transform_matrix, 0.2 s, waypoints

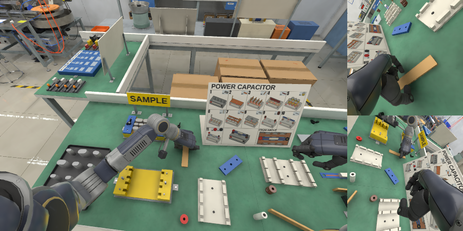R 332 -378 208, 0 0 -100, 41 91 0, 13, tips 17 27 106, 17 66 108, 6 44 74, -10 40 66, -22 40 59. L 440 -15 4, 16 0 -99, 0 100 0, 21, tips 16 -22 106, 17 -71 107, 6 -44 66, -10 -41 58, -22 -41 53. Base. Head 6 50. Camera 109 7 645, 64 7 -77, 11 -99 0
right matrix: -0.910 0.414 0.002 0.332 0.414 0.910 0.001 -0.378 -0.001 0.001 -1.000 0.208; gripper: 0.013; thumb: 0.017 0.027 0.106; index: 0.017 0.066 0.108; middle: 0.006 0.044 0.074; ring: -0.010 0.040 0.066; little: -0.022 0.040 0.059
left matrix: -0.987 0.000 0.158 0.440 0.000 1.000 -0.001 -0.015 -0.158 -0.001 -0.987 0.004; gripper: 0.021; thumb: 0.016 -0.022 0.106; index: 0.017 -0.071 0.107; middle: 0.006 -0.044 0.066; ring: -0.010 -0.041 0.058; little: -0.022 -0.041 0.053
base: 0.000 0.000 0.000
head: 0.110 0.874

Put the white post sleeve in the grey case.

right matrix: -0.910 0.414 0.001 0.332 0.414 0.910 0.001 -0.378 -0.001 0.001 -1.000 0.208; gripper: 0.012; thumb: 0.018 0.026 0.106; index: 0.018 0.066 0.107; ring: -0.010 0.040 0.065; little: -0.021 0.040 0.059
left matrix: -1.000 0.009 -0.005 0.425 0.009 1.000 0.001 -0.016 0.005 0.001 -1.000 -0.003; gripper: 0.022; thumb: 0.016 -0.020 0.106; index: 0.017 -0.073 0.107; middle: 0.006 -0.043 0.073; ring: -0.010 -0.041 0.063; little: -0.022 -0.040 0.057
base: 0.001 0.000 0.000
